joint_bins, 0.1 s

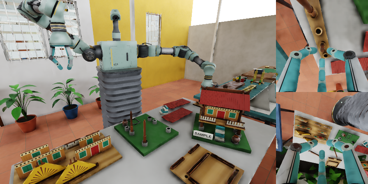R joints -13 130 22 113 -80 95 93, 375 -362 440, 0 0 -100, 0 100 0, 29, tips 0 -23 147, 20 11 147, -20 11 147. L joints 89 80 -118 73 -102 74 -93, 373 644 104, 0 0 -100, 46 -89 0, 32, tips 0 24 146, 21 -12 147, -21 -12 146. Torso joints 435. Base. Camera 1104 -328 530, -86 40 -33, 43 90 -2

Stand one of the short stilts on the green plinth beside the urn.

128 128 128 128 128 128 128 53 128 128 128 128 128 128 128 128 128 122 126 128 126 133 121 127 57 128 128 128 128 128 128 128 128 128 128 128 128 128
